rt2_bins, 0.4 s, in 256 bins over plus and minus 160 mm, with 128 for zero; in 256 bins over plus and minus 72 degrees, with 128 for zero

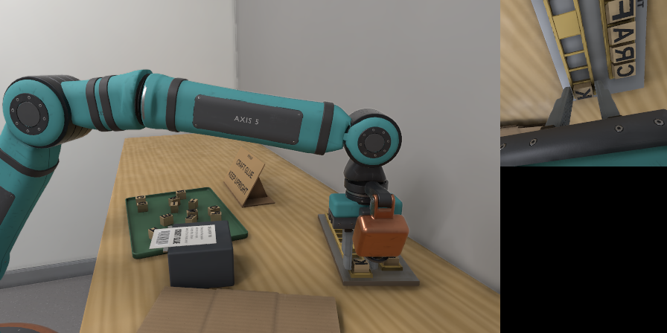R 799 -511 855, 0 0 -100, 88 -47 0, 35. Base. Camera 376 -931 1191, 43 86 -27, 89 -45 -2

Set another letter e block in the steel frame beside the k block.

0 128 130 144 128 128 128 174 128 128 128
